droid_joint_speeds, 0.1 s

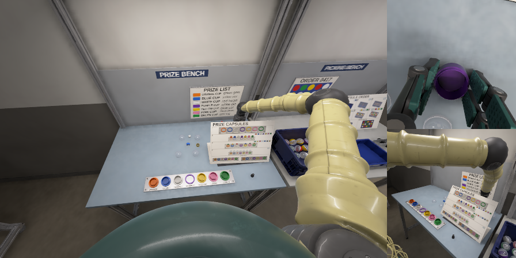R joints 97 46 43 71 111 53 -150, 833 -503 28, -1 0 -100, 24 97 0, 45. Torso joints 837. Base. Camera 130 -15 827, 69 -12 -71, -17 -99 0

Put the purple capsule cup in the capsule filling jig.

[0.10, 0.05, -0.01, 0.09, -0.02, 0.05, 0.02, 0.64, 0.001, 0.000, 0.000, 0.00]
